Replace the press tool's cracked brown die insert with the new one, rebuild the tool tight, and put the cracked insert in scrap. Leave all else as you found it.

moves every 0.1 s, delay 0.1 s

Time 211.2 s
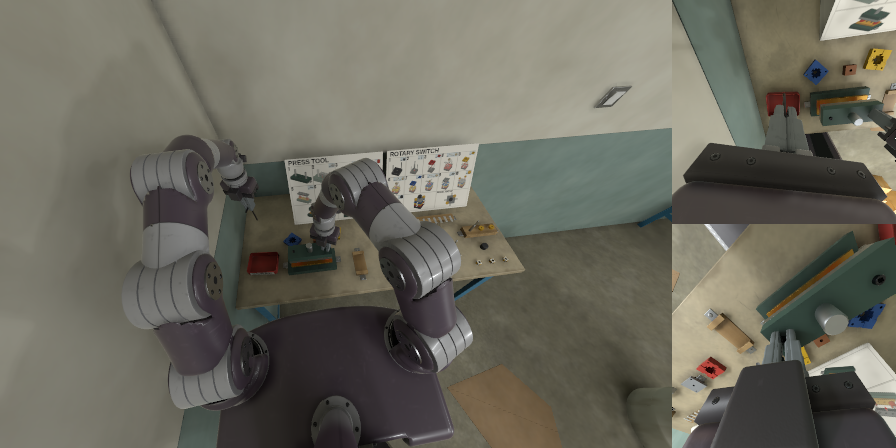C555 R488695352499600500414500552009e507578319 L423658372500600500598500481004e434566311

R501499499500557499500
R501499499500556500500
R501499499500556500500
R501499499500556500500
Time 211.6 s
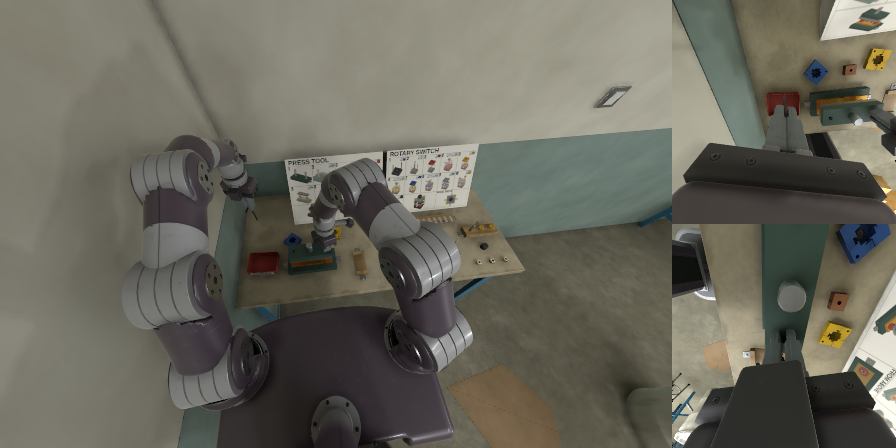C555 R488695352500600500481500598009e506578319 L423658372500600500598500481004e434566312

R501499499500557500500
R501499500500556500500
R501499500500556500500
R501499500500557500500
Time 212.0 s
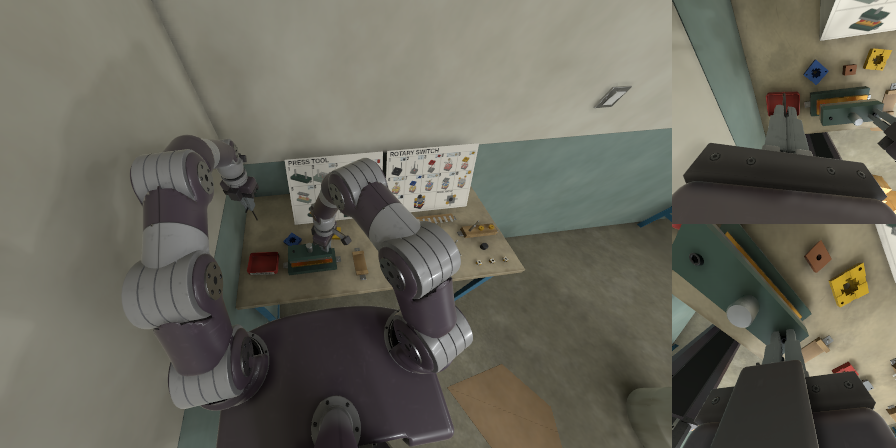C555 R488695352500600500559500581009e506578320 L423658372500600500598500481004e434566312

R501499500500557501500
R501499500500557501500
R501499500500557500500
R501499500500556500500
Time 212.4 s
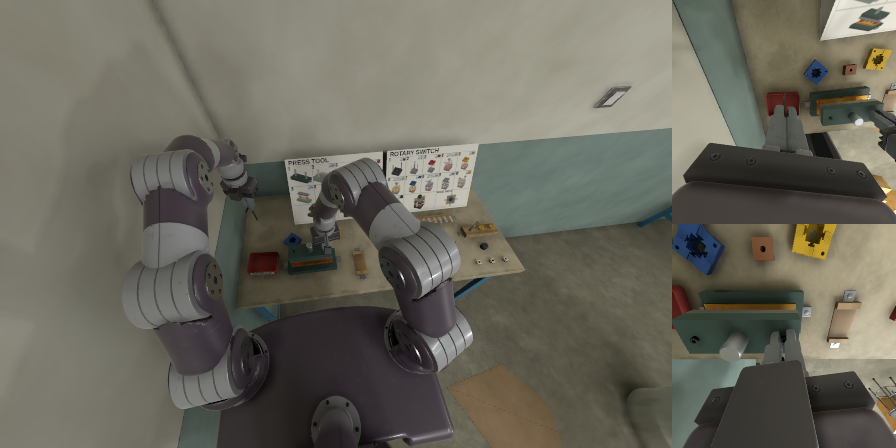C555 R488695352500600500600500510009e506578320 L423658372500600500598500481004e434566312

R501499500500557500500
R501499500500556500500
R501499500500557500500e502503498 Le500500501
R502499500500557500500
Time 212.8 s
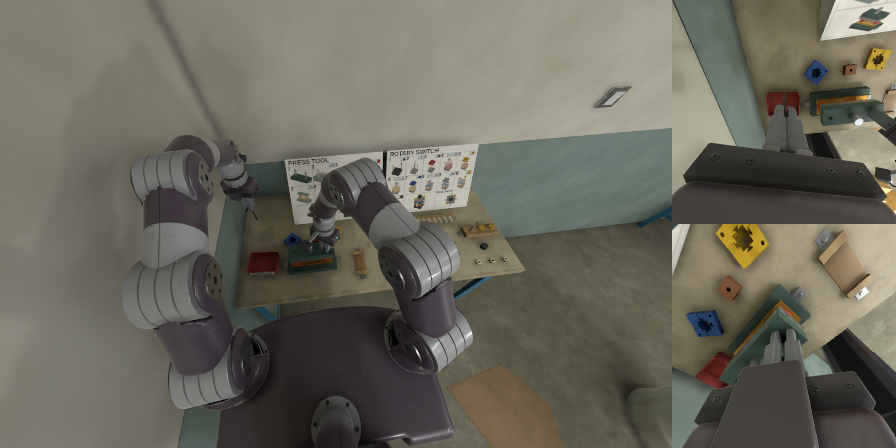C555 R487695352500600500574500433009e507578319 L423657372500600500598500481004e434566312

R502499500500556500500
R502499500500556500500
R502499500500557499500
R502499500500557499500
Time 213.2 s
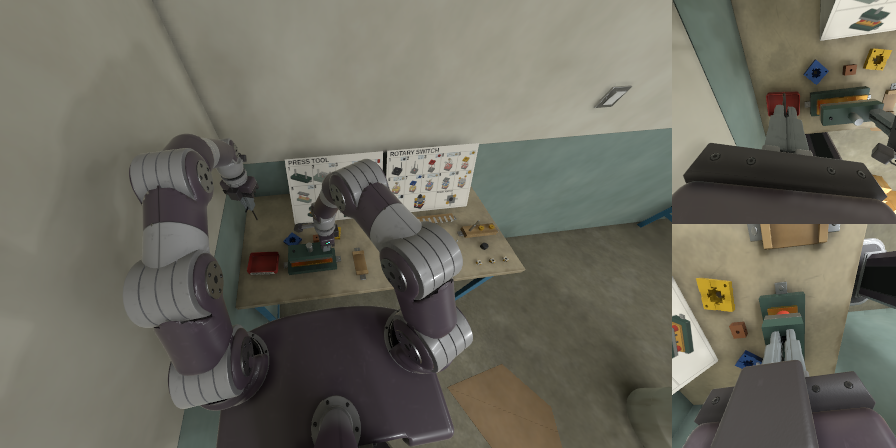C555 R488695352500600500501500400009e507578319 L423657372500600500598500481004e434565312

R502499500500557500500
R502499499501553500500
R502499499500533499500
R502499499500512499510
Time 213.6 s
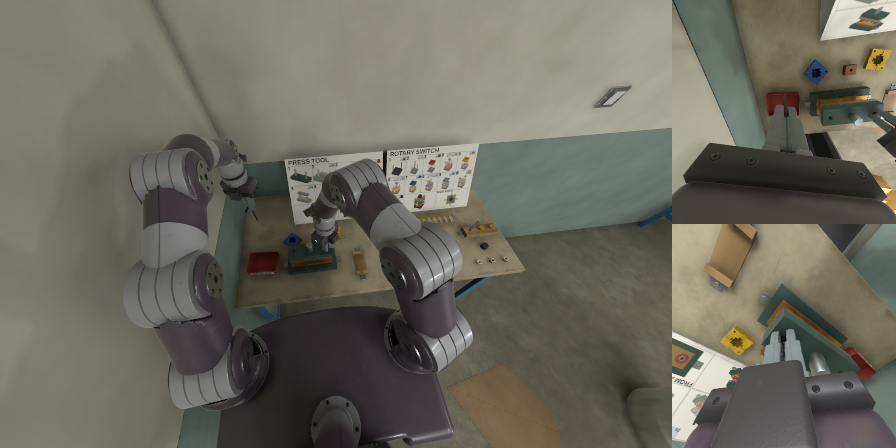C555 R488695352500600500430500428009e507578319 L423657372500600500598500481004e434565312

R502499499500502500509
hold
hold
R500499499
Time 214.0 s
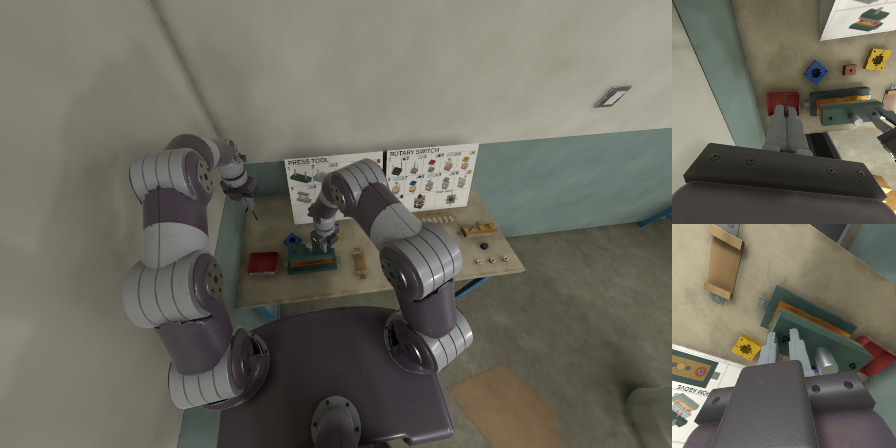C555 R488695352500600500427500432018e507578319 L423657372500600500598500481004e434565312

hold
hold
hold
R502488499500497500500
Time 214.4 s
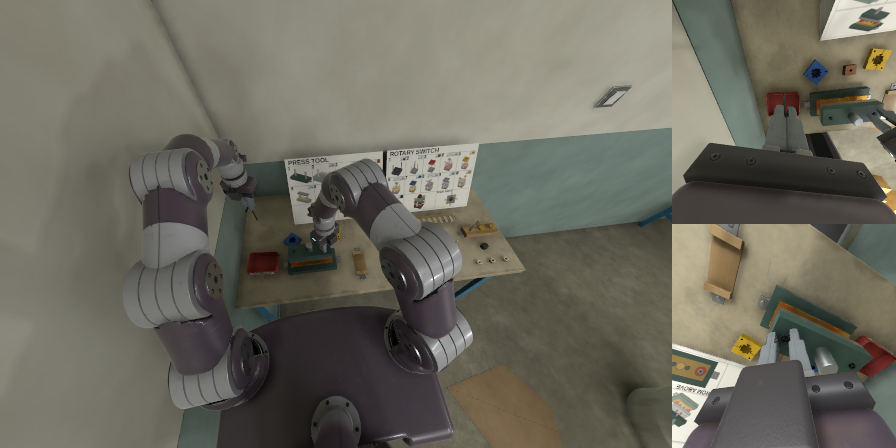C555 R488695352500600500427500431018e507578319 L423657372500600500598500481004e434565312

R505478500500492500500 L503499498
R512478501500476500500 L510501491500504500500
R518485502500460500500 L520504484500509500500
R523491503500451500500 L531507477500514500500
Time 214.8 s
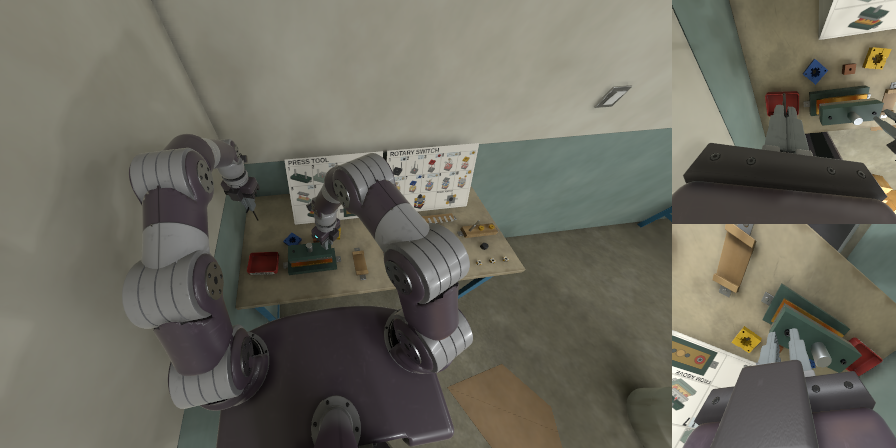C555 R491688352500600500446500416018e511572317 L426658370500600500597500478004e436563310

R524496503500448500500 L539509471500517500500
R524498503500447500500 L543511468499519500500
R524498504500447500500 L543511468499519500500
R523498504500446500500 L542511468499519499500
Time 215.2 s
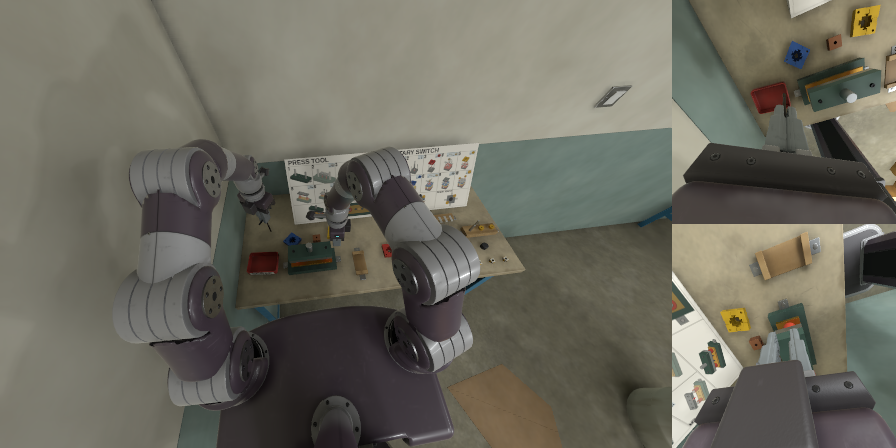C555 R500686354500600500519500402018e516570318 L441662358499600500589501454004e444559304

R523498504500446500500 L539511470499518499500
R523497503500447500500 L529511477500513499500
R523497503500447500500 L518510486500508499500
R523498503500447500500 L508506493
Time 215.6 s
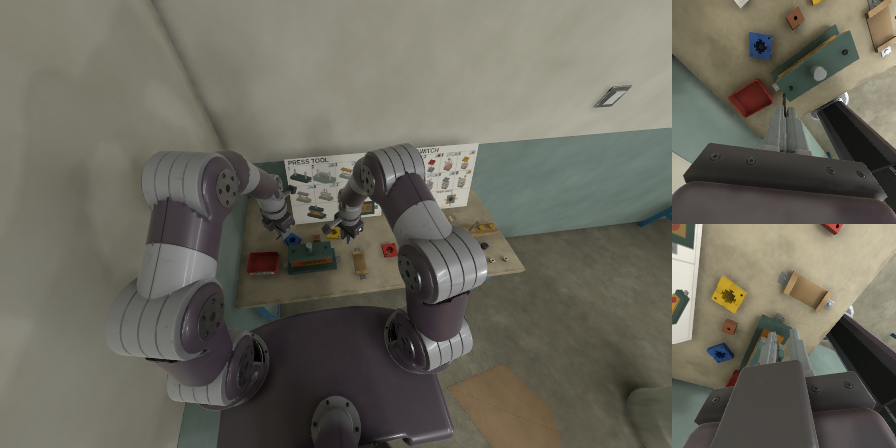C555 R510685356499600500583500444018e522569319 L455667347500600500577500436004e450558301

R523498504500447500500 L502503497
R523498504501446500500 L500500499500500500500
R523498503501447500500
R523498502501447499500
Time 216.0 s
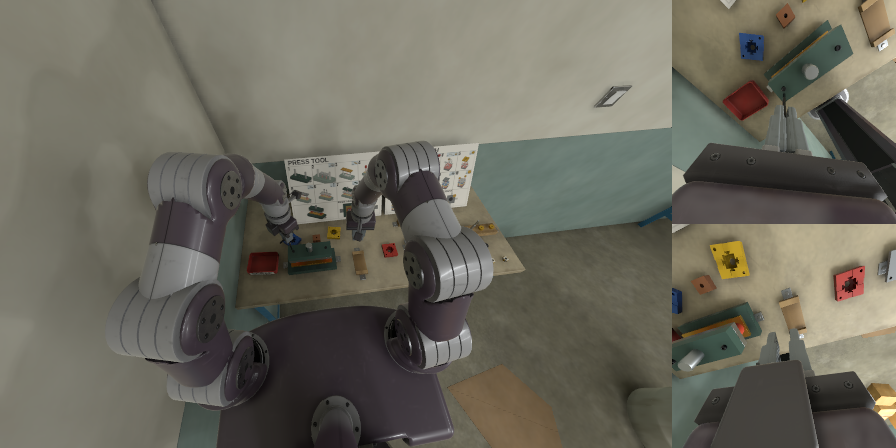C555 R520685358499600500598501519018e528568320 L456669346500600500575500434004e450558301

R523498503500447499500
R523498503500446499500
R523498504500447500500
R522497504501449500500
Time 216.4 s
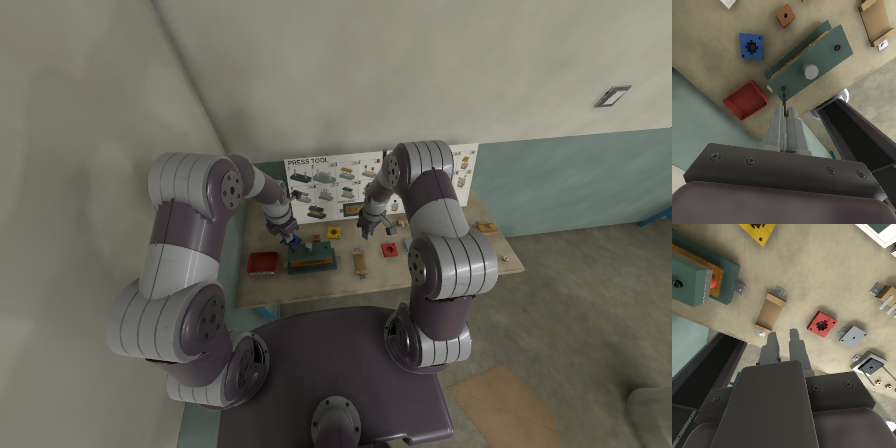C555 R530684359500600500556501583018e534568321 L456669346500600500575500434004e450558301

R519497503501455500500
R512498501501471499500
hold
hold
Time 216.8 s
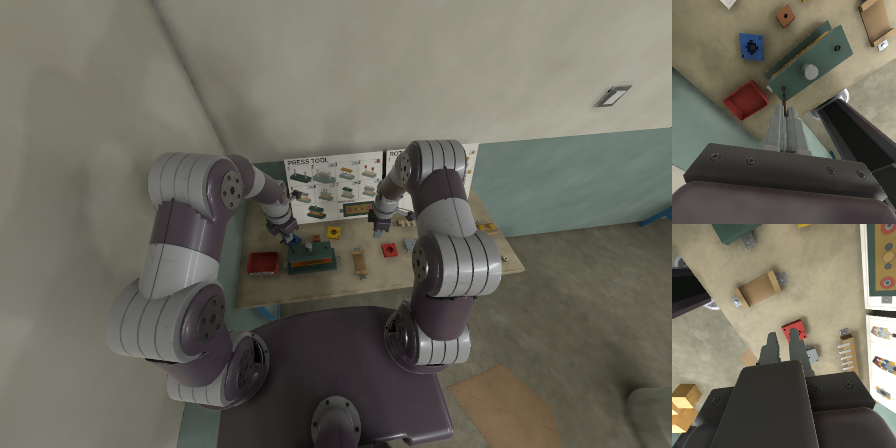C555 R536684360500600500506500600018e537568321 L456669346500600500575500434004e450558301

hold
R499499499500500500500
hold
L499499498
hold
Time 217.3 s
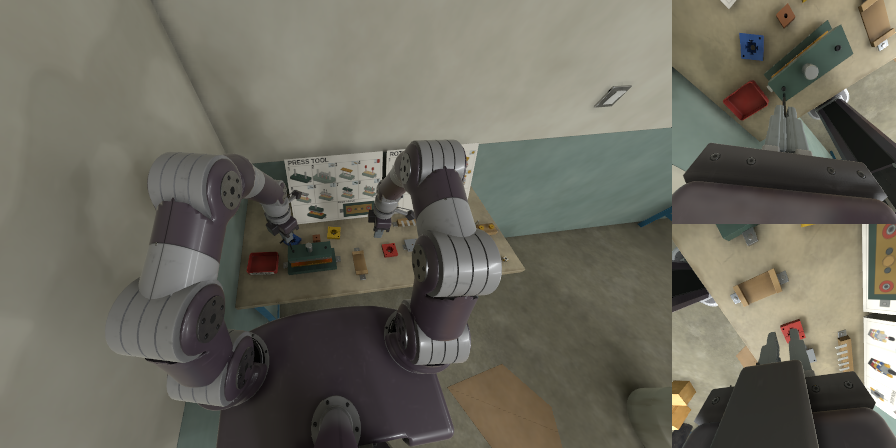C555 R536684360500600500506500600018e537568321 L456669346500600500575500434004e450558301

hold
hold
L501507502500498500500
L501514504500496500500
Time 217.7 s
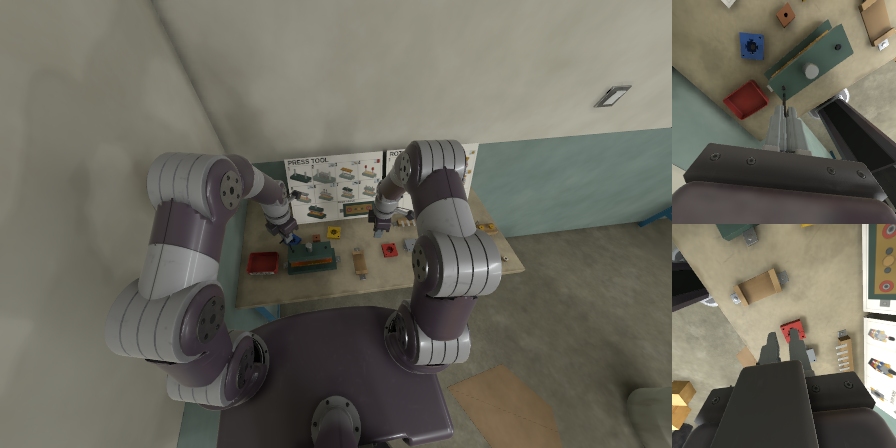C555 R536684360500600500506500600018e537568321 L456670346500600500576500435004e450559302

L501513503
L500507501
R500499498 L500505498
L500505498
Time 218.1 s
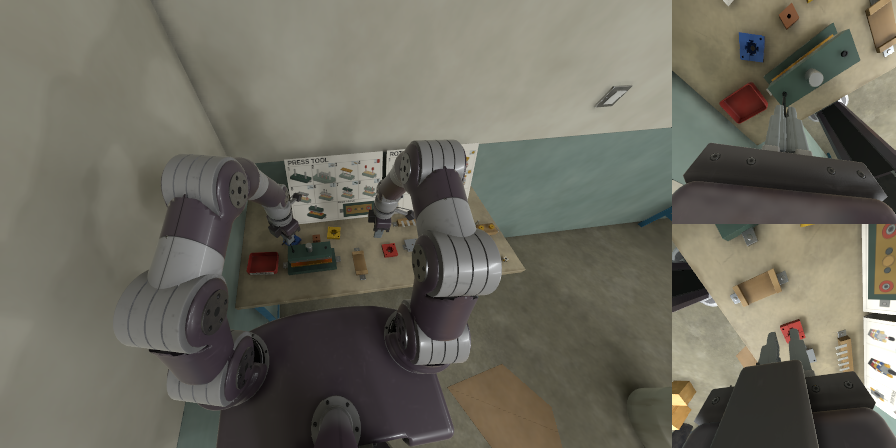C555 R536684360500600500506500600018e537568321 L456674347500600500578500437004e450562304

hold
hold
hold
L499505498500505500500
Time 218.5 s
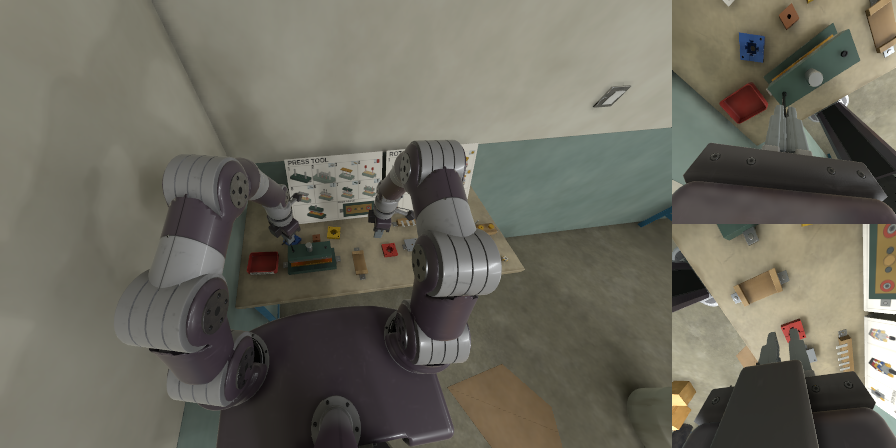C555 R536684361500600500506500600018e537568322 L456674348500600500578500437004e450562305

L499505498500511500500
L500505498500514500500
L500505498500512500500
L499505498500500500500
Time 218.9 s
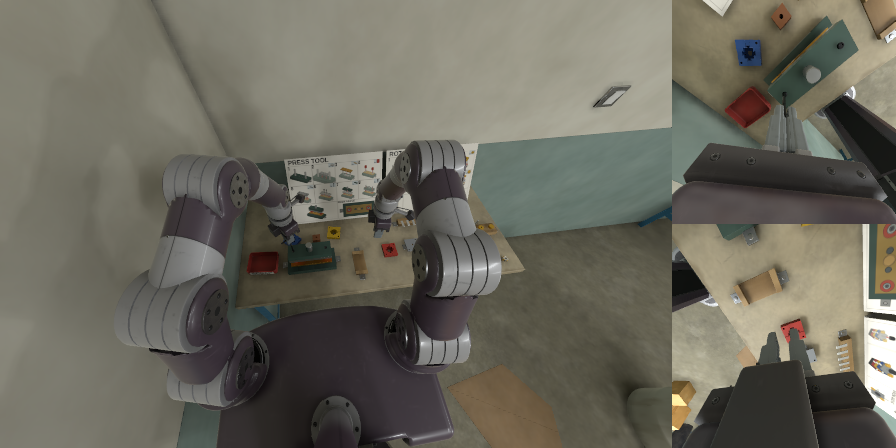C555 R536684361500600500506500600018e537568322 L456674348499600500566501425004e451562305

L499505498499487499500
L500505498499480499500
L500505498500481500500
L500505498500493500500
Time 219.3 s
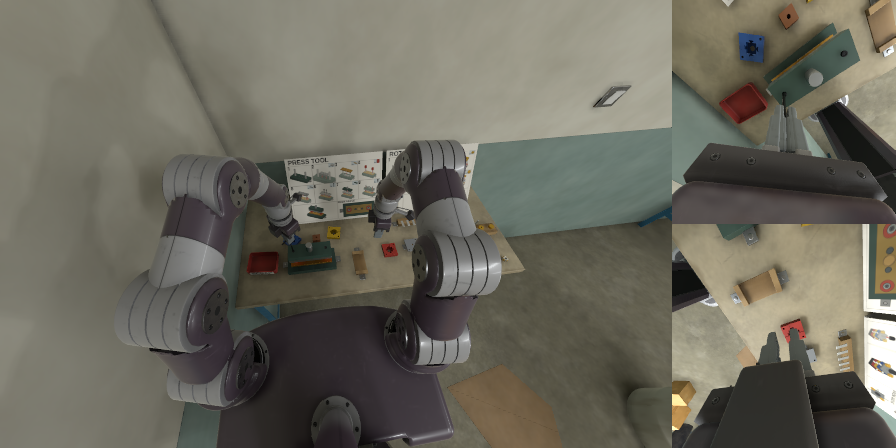C555 R536684361500600500506500600018e537568322 L456674348500600500582500443005e451562305

L499505498500506500500
hold
L499505498500503500500
hold
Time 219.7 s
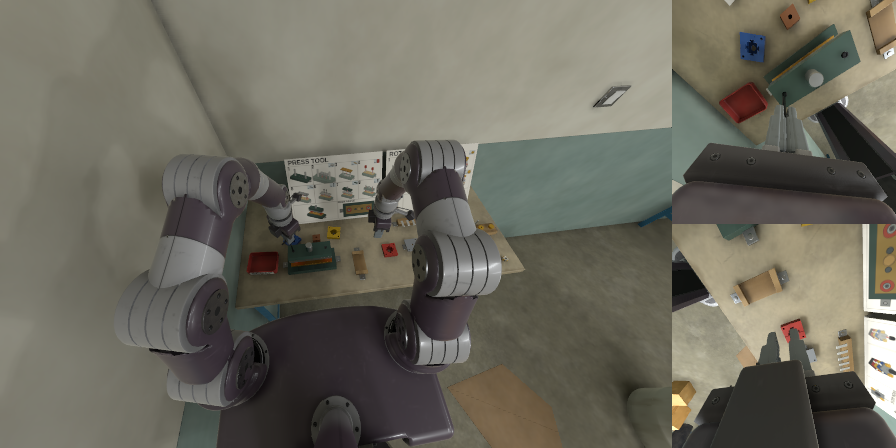C555 R536684361500600500506500600018e537568322 L456674348500600500578500438004e450562305

hold
L500498498
L499492497
L498486497
L498484496
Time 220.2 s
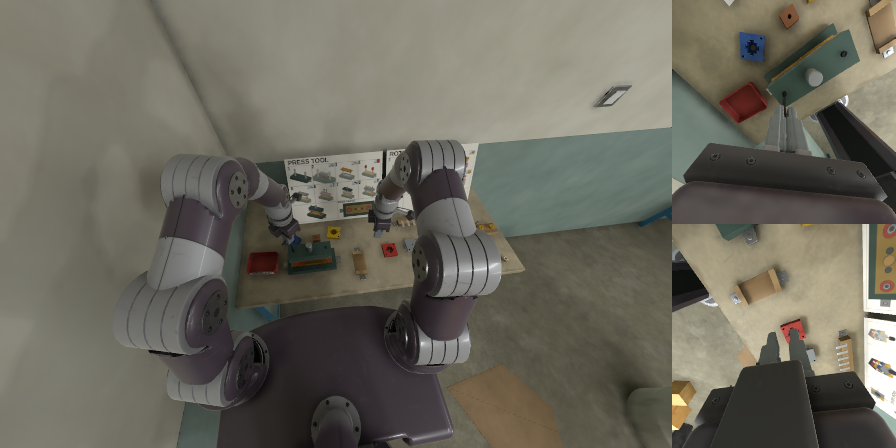C556 R536684360500600500506500600018e537568321 L456672347500600500578500437004e450560302

R500499498 L499489496
hold
hold
hold
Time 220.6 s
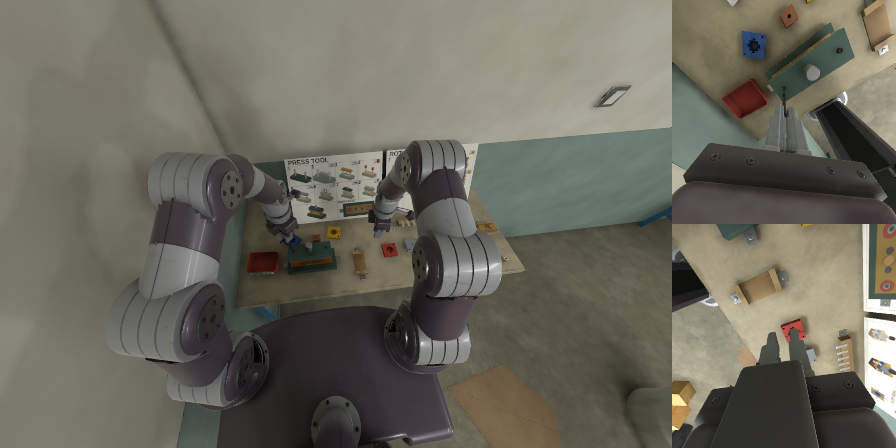C555 R536684360500600500506500600018e537568321 L456669346500600500578500437004e450558301

L499499499
hold
L499499498
hold
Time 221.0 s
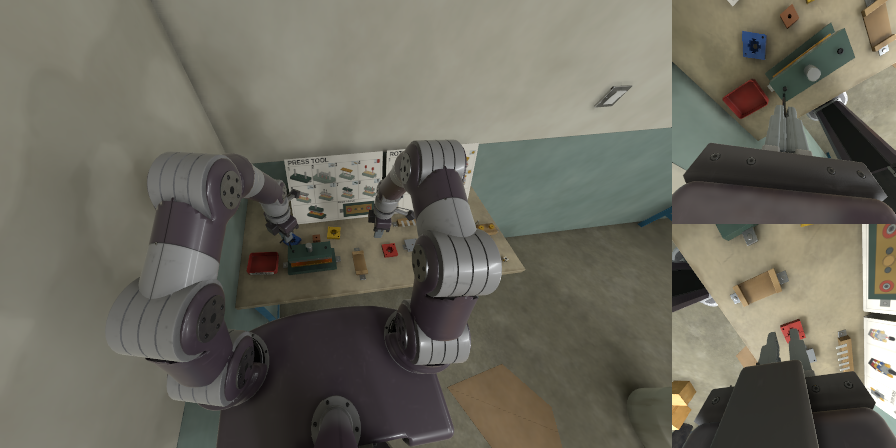C555 R536684360500600500506500600018e537568321 L455669346500600500578500437004e450558301

L499499499
hold
hold
L502507500500503500500
L503514502500505499500
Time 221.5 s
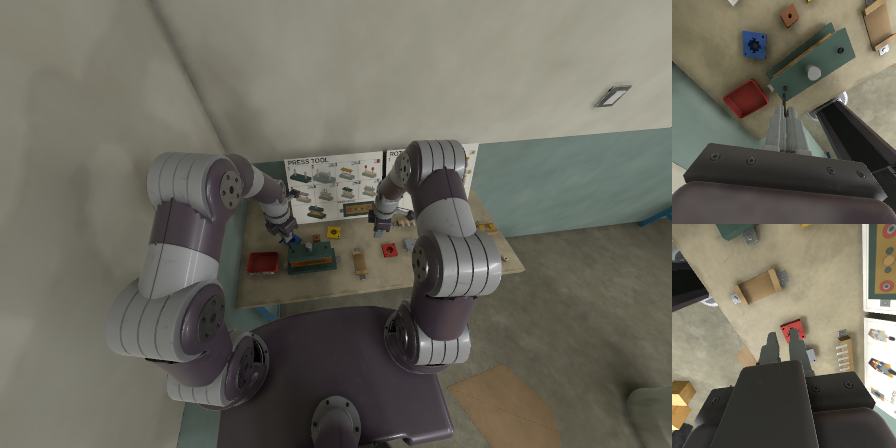C555 R536684360500600500506500600018e537568321 L455669346500600500578500437004e450559302

L503514501
L501508500500501500500
L500505499
L500505499
